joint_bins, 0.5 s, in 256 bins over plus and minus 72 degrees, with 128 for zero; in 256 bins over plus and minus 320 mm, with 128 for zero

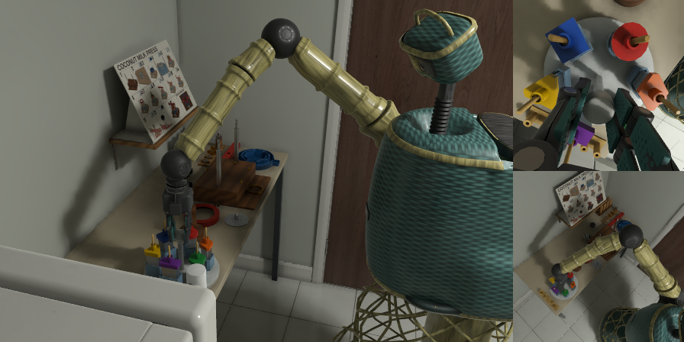R joints 131 3 32 96 143 47 134, 752 29 151, 1 0 -100, -100 -6 -1, 31. Torso joints 582. Camera 427 1236 1005, 7 -89 -46, -100 -9 2

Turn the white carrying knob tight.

128 128 128 128 128 128 128 108 128
